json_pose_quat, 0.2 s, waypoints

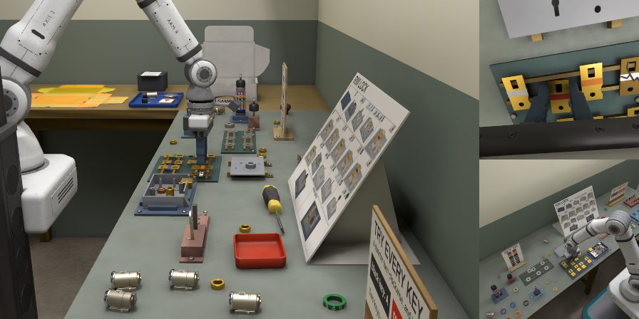R 196 -435 24, 0 0 -100, -99 11 0, 27. Base. Camera -1219 -508 452, 96 -2 -29, -2 -100 0
{"arm": {"position": [0.196, -0.435, 0.024], "rotation": [0.001, -0.669, 0.743, 0.001], "gripper": 0.027}, "base": [0.000, 0.000, 0.000]}

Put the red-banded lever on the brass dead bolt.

{"arm": {"position": [0.195, -0.434, 0.033], "rotation": [0.002, -0.669, 0.744, 0.001], "gripper": 0.000}}
